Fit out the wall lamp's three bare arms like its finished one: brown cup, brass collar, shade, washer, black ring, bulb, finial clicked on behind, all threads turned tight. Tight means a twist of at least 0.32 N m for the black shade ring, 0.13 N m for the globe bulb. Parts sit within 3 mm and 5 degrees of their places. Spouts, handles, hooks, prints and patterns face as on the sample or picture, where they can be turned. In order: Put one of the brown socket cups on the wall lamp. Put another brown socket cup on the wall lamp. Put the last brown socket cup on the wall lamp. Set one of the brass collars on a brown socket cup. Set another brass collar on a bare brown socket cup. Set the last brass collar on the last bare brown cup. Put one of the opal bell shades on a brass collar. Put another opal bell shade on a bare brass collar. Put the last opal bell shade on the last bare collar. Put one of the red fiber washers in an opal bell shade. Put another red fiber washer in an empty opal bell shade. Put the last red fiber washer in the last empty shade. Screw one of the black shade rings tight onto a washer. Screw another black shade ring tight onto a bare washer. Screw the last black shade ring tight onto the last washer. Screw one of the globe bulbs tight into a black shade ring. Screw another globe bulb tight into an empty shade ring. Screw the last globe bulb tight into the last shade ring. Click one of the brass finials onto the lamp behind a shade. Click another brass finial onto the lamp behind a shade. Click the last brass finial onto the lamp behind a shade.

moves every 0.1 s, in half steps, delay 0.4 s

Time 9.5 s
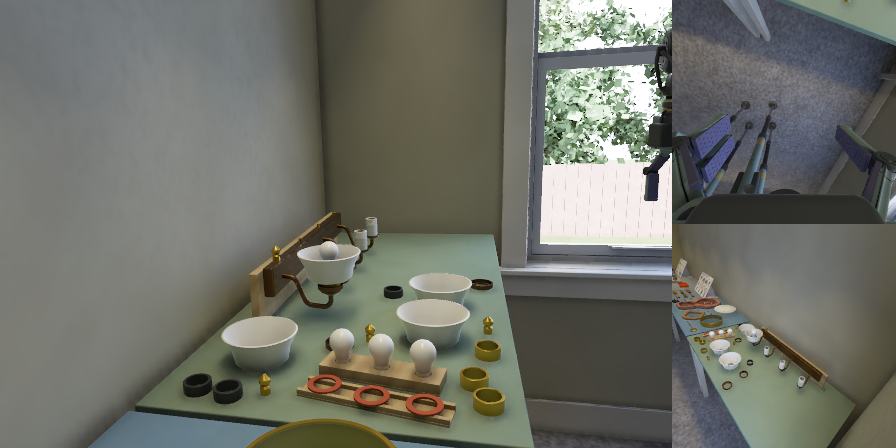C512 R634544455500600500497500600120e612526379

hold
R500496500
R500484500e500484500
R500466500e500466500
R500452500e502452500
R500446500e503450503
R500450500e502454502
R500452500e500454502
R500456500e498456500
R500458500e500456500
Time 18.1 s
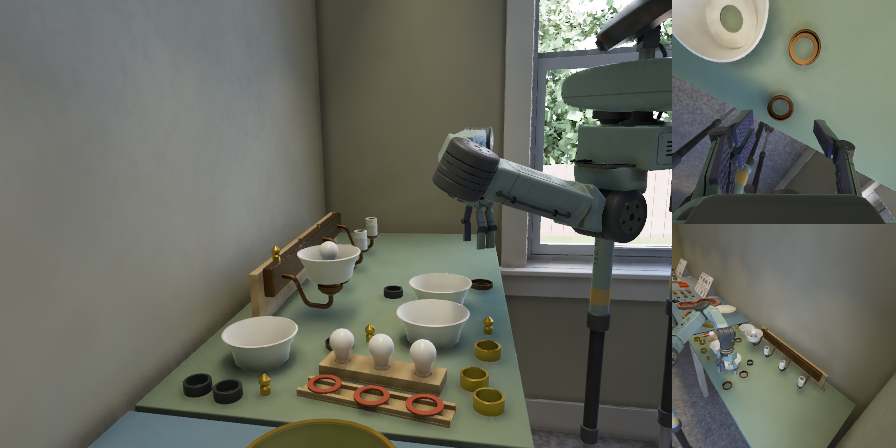C512 R584585566500600500472500596071e555528481

R500506500
R498502500
hold
hold
hold
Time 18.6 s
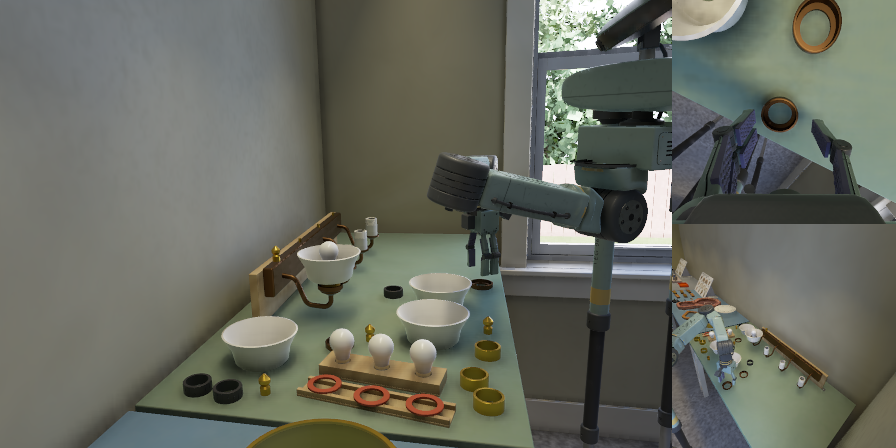C512 R587599567500600500471500596071e553533483

hold
R503508495
R504518491
R502530490
R501538494
R500536498
R500526500
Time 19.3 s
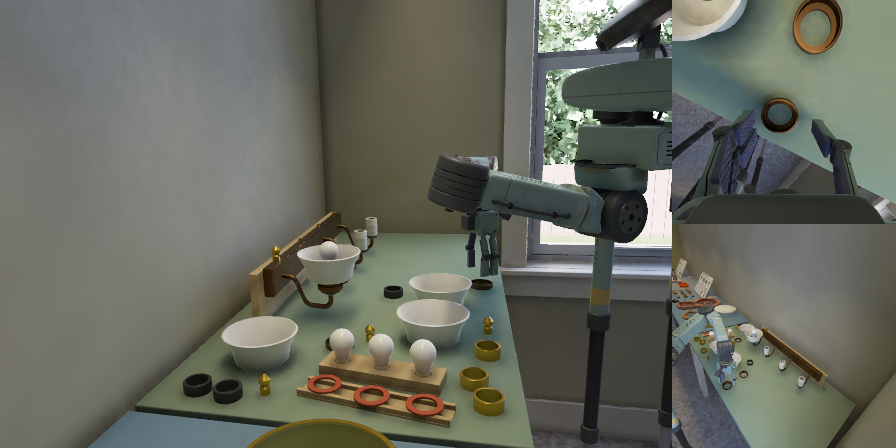C512 R587600566500600500471500596071e553534483

R500514500
hold
hold
R500498500500500500482
hold
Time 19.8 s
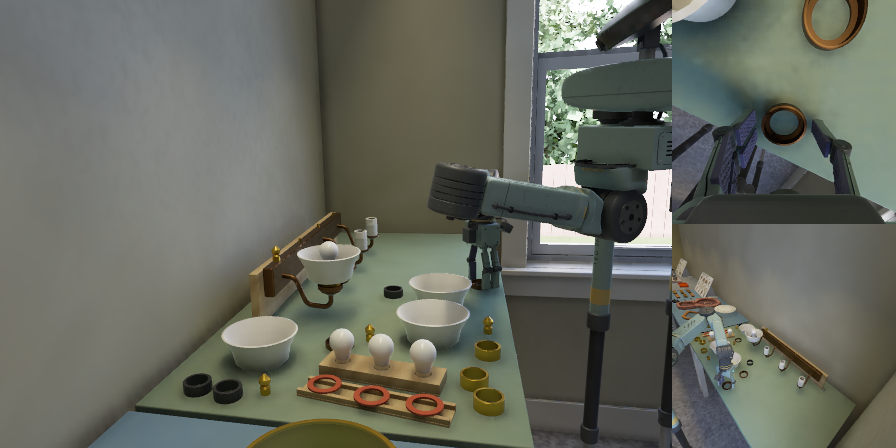C512 R587608565500600500471500596071e552537483

R500500500
hold
hold
hold
R500500500500500500495
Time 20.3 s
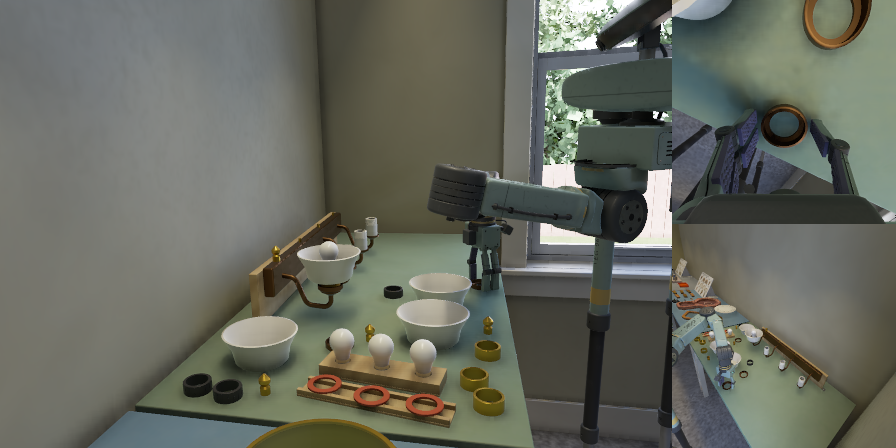C512 R587609565500600500471500596064e552537483

hold
hold
hold
hold
R498488502
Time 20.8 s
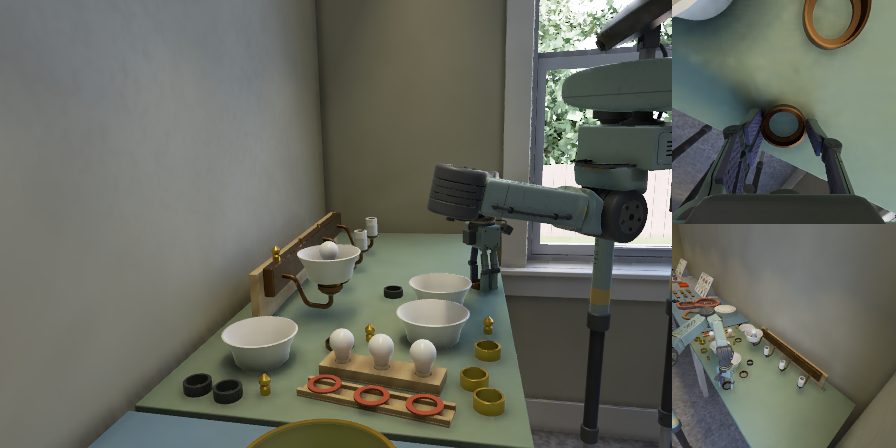C512 R587609565500600500471500596056e552537483

R490472506
R469454520
R447444535
R426444549
R414450557
R407454561
R409456560
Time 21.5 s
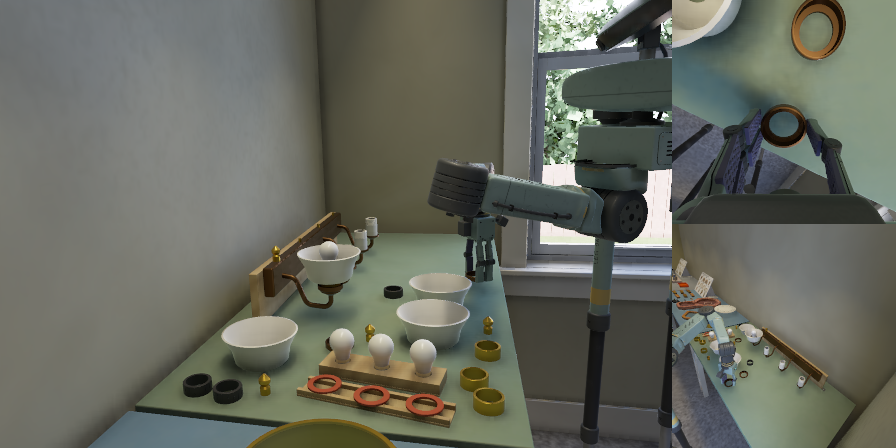C512 R583602568500600500471500596056e552535483

R409456560
R409456560
R407454561
R409456560
R409458560
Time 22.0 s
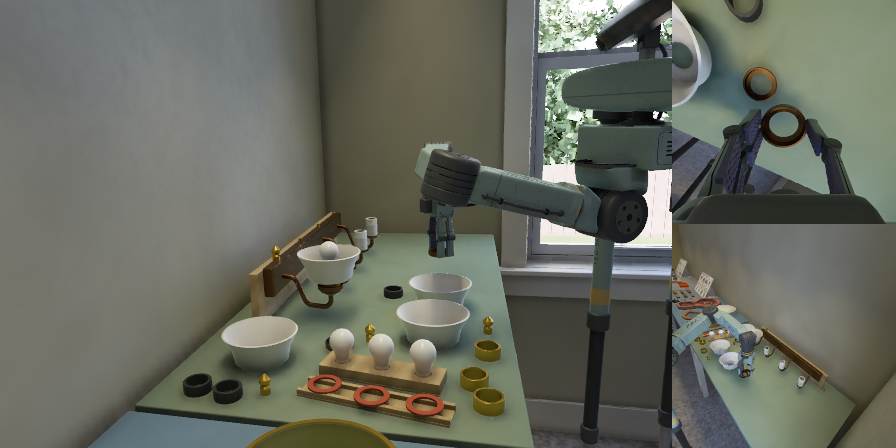C512 R561589582501600500471501596056e551532491

R409460560
R404462563
R407470561
R409482560
R414494557
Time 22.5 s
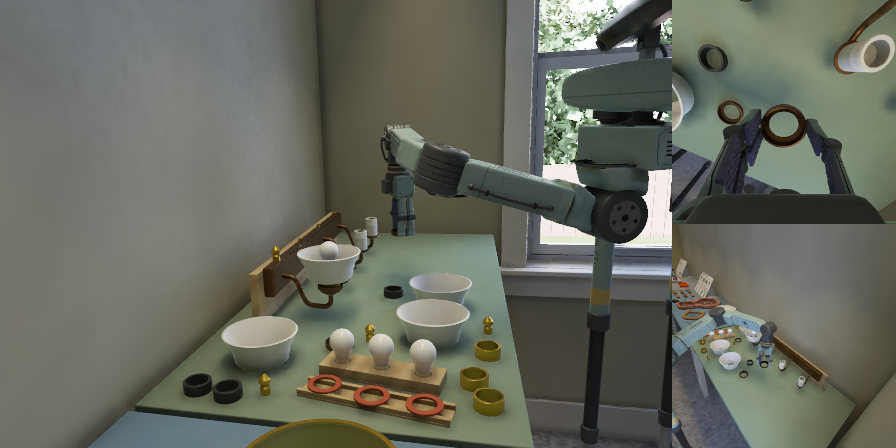C512 R538578598501600500471501596056e550529507

R440510538
R471520518
R489518506
hold
hold
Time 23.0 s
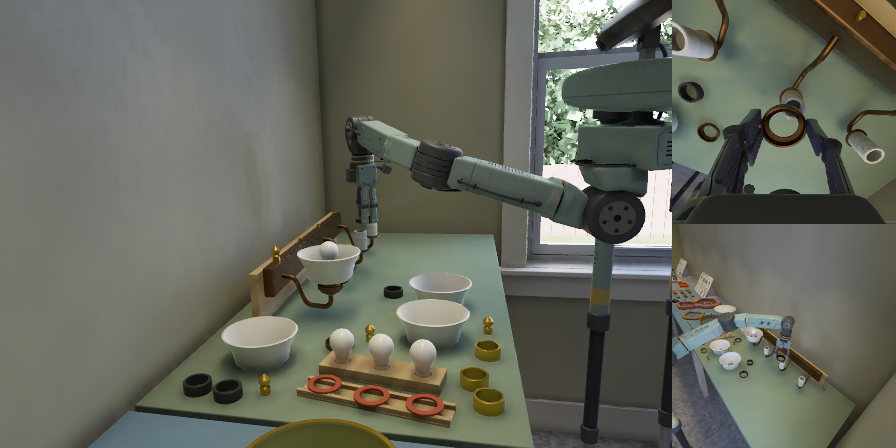C512 R515572612501600500471501596056e552530530

hold
R500500500
hold
hold
R500510500
R500518500
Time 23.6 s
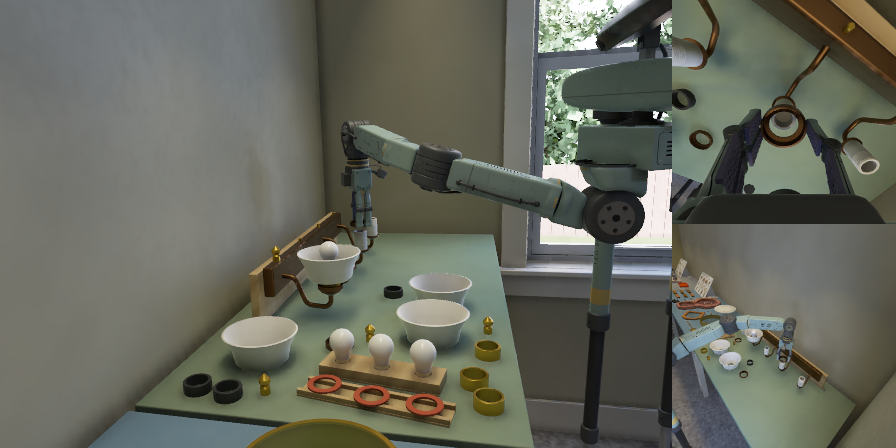C512 R513575614500600500471500596056e552531534

R500524500
R500524500
R500530500
R500540500
R500548500
R500552500
R500544498
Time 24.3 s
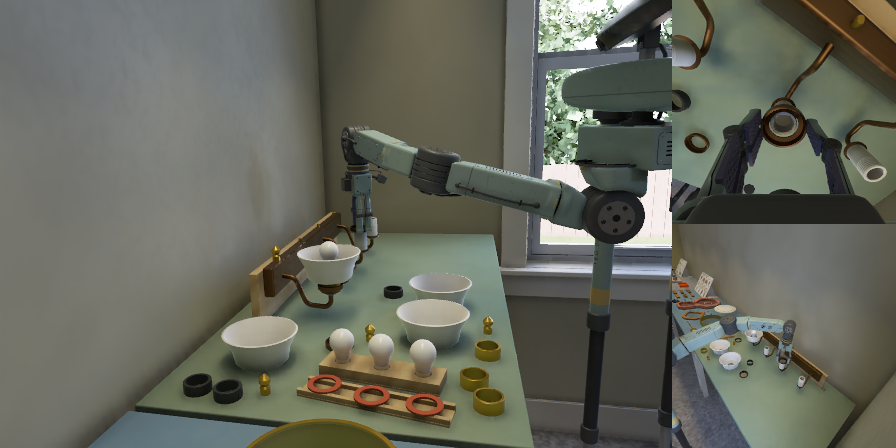C512 R513580614500600500471500596056e552533533

R502530500
R500512500
hold
R500502500
hold
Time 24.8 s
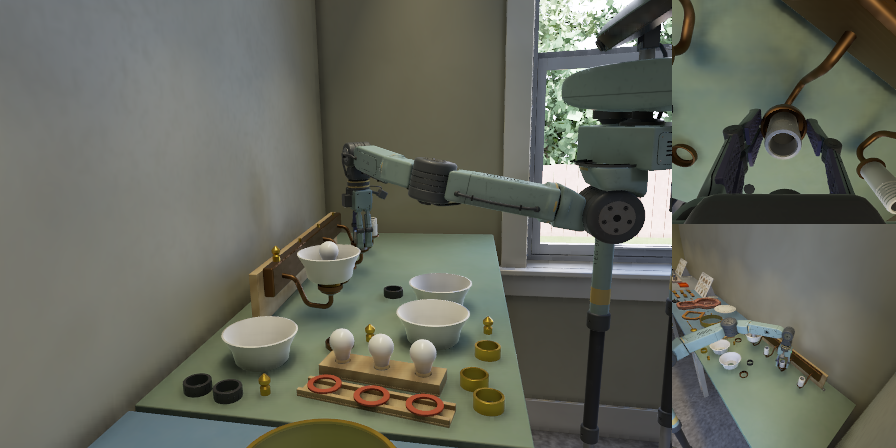C512 R513591614500600500471500596056e550539532

R500502500500500500510
hold
hold
hold
hold
hold
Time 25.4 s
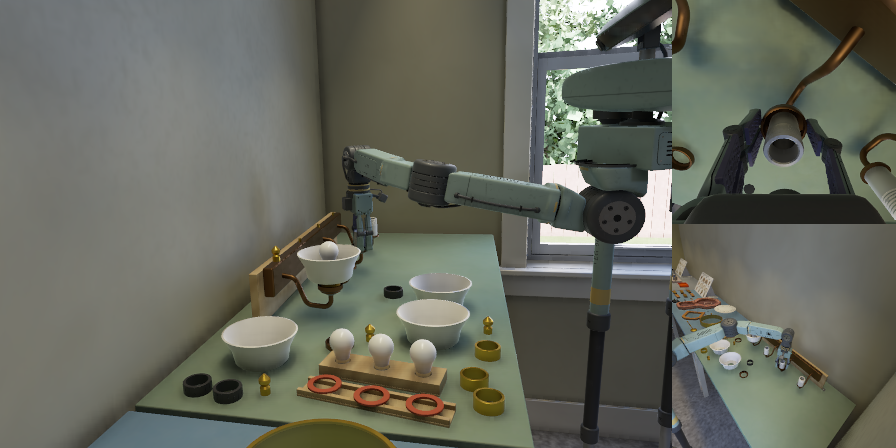C512 R513593614500600500471500596058e550540531

R500486500
R500468498
R503438495500498500500
R509418486500496500500
R520408465500492500500
R531422443500488500503
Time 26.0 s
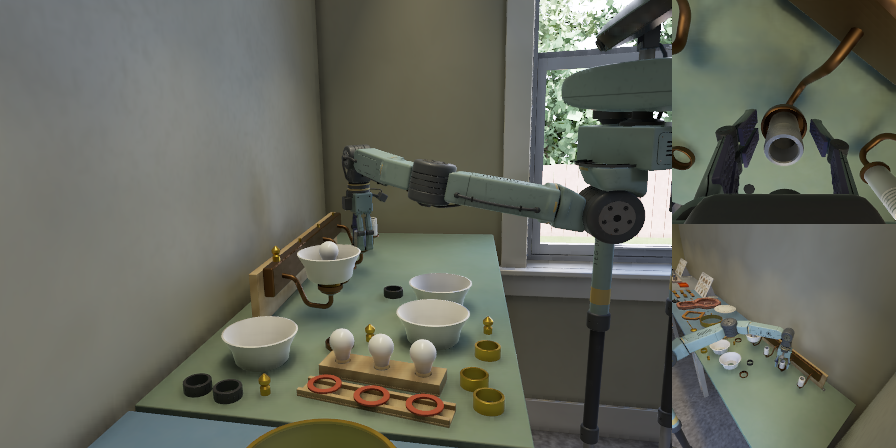C512 R513591614500600500471500596066e550539531

R540454421500482500500
R549492406498480498500
R555522401498478498500
R555534401500478498500
R555540399500478498500
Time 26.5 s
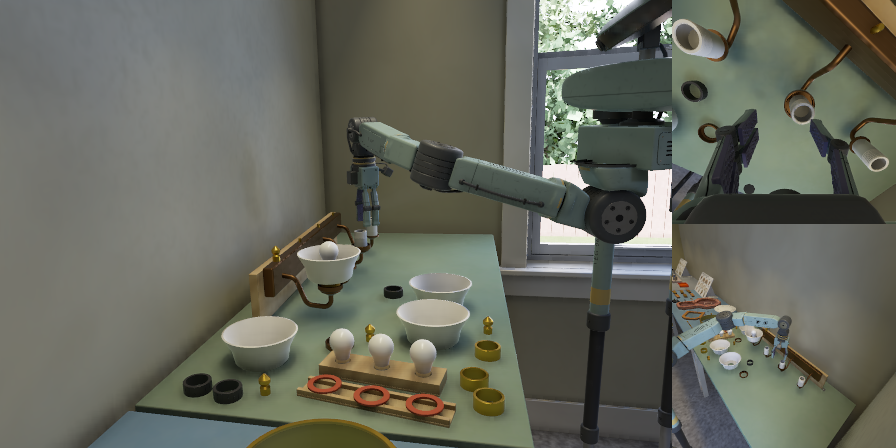C512 R518572605499600500465499594069e551530525

R555542399498478498500
R554542403498478498500
R552540405498478498500
R551538407500480498500
R548534414500482498500
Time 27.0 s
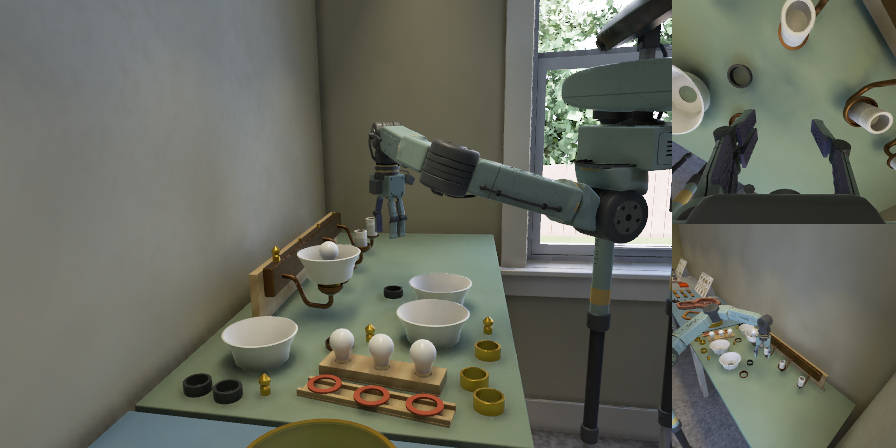C512 R531578580499600501448499585069e551528495

R534526438498486498500
R522518458498490498500
R510508482
hold
hold
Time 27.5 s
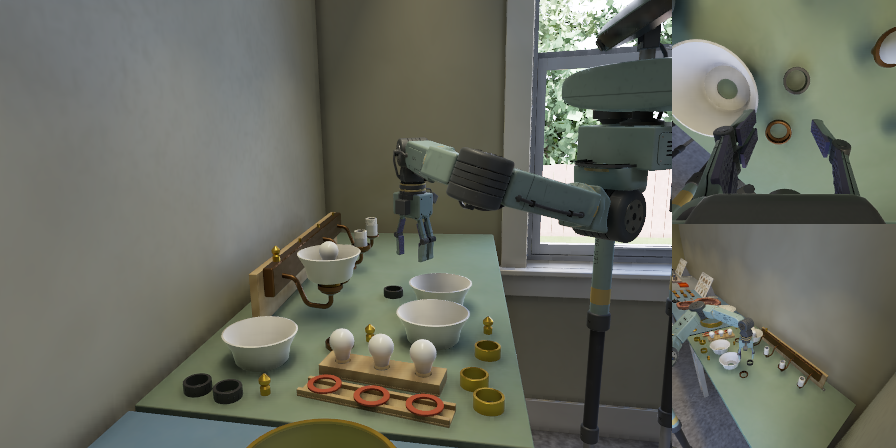C512 R544587558499600501434499575069e559530470

hold
B500498500
B499493500
B498485500
B496476499
B495469499
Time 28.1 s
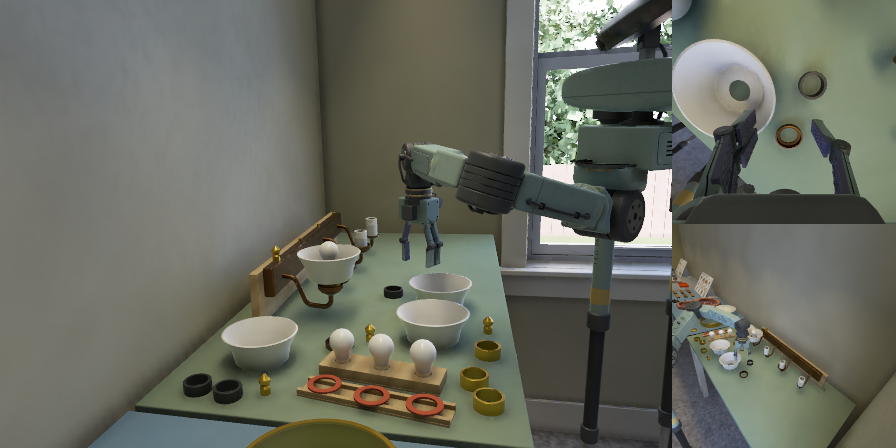C512 R546588554500600500432500573069e561531465

B494464499
B494461500
B494460499
B494460499
B494463499
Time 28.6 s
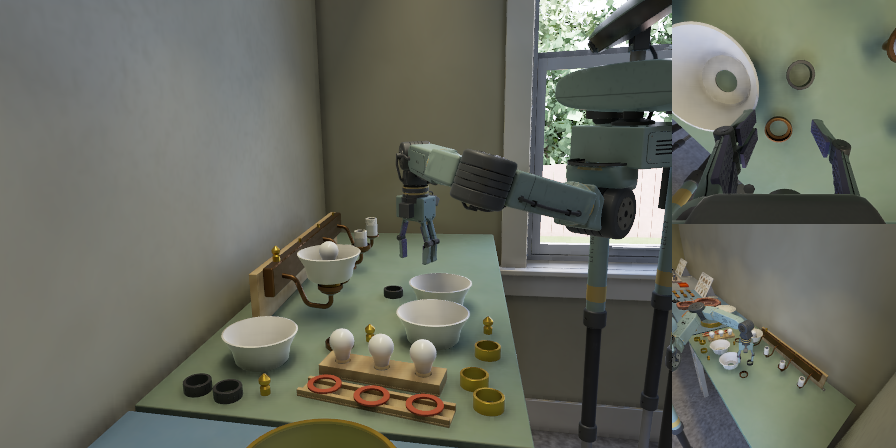C512 R545588563500600500432500573069e561531474

B495467500
B496472500
B497479500
B498487500
hold
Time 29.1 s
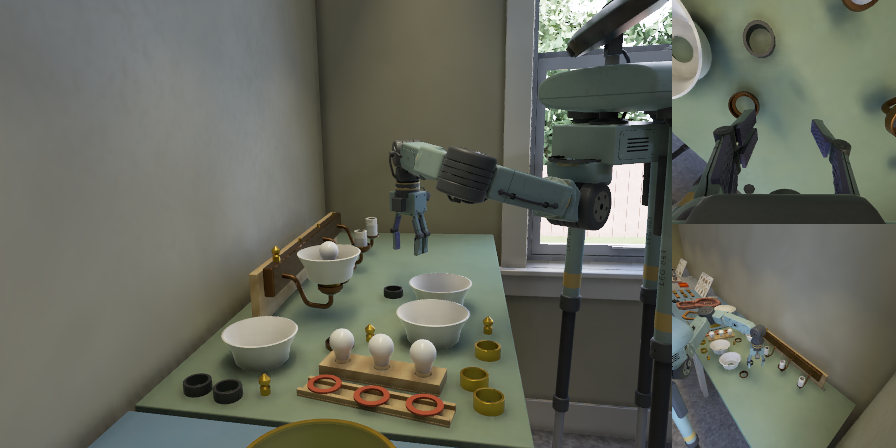C512 R543588584500600500432500573069e558531495

hold
hold
hold
hold
R504504491500498500500
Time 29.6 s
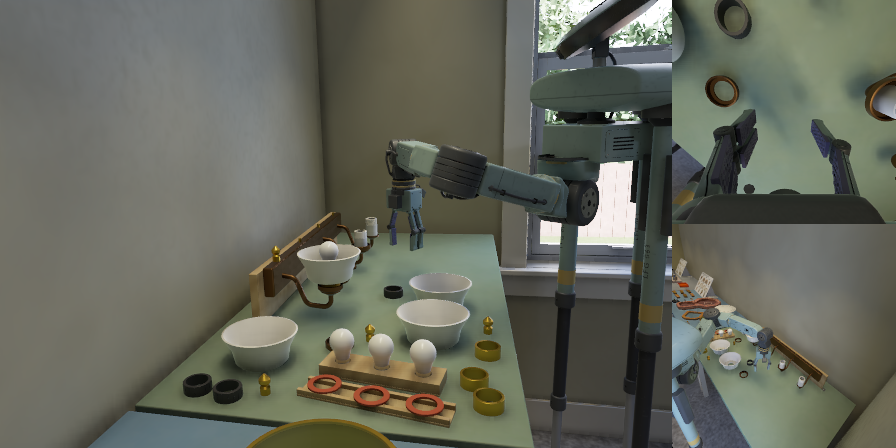C512 R542588593500600500432500573069e558531504

R511508478500496500500
R521516460500490500500
R531522443500486500500
R539530427500484500500
R542532419500482500500
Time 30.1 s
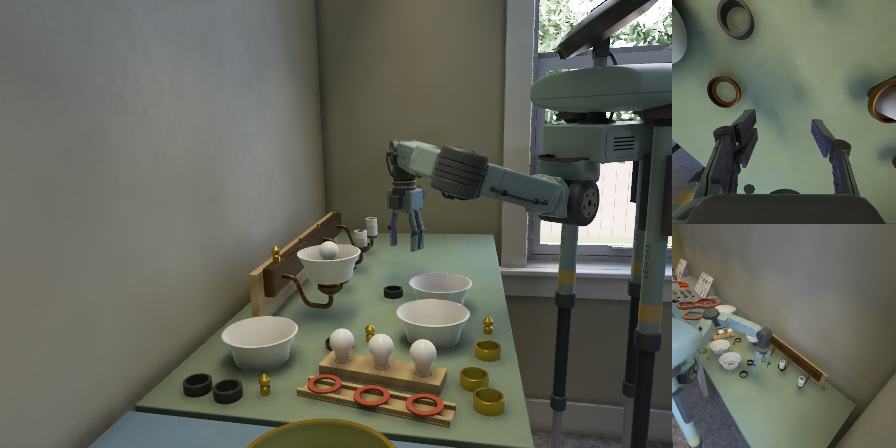C512 R543589592500600500432500573069e558531503

R542536423500482498500
R537536436498486498500
R524532458498492500500
R511524480500496500500
R504514493
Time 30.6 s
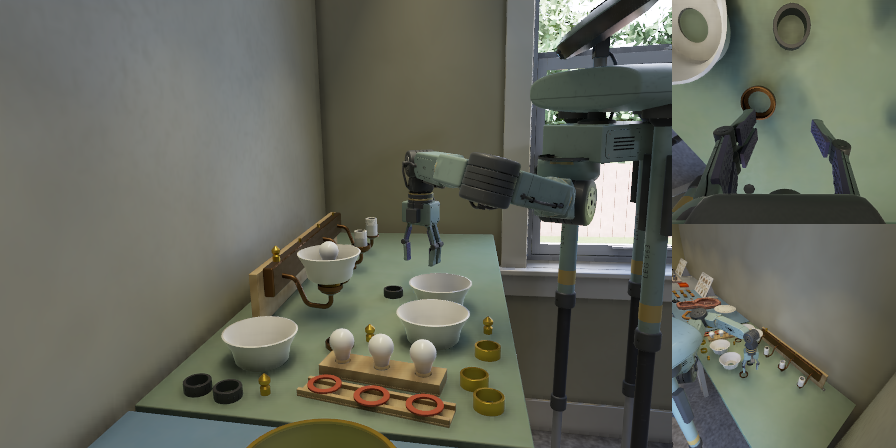C512 R552596575499600500423499563069e568534488

hold
R500502500498500500500
hold
hold
hold
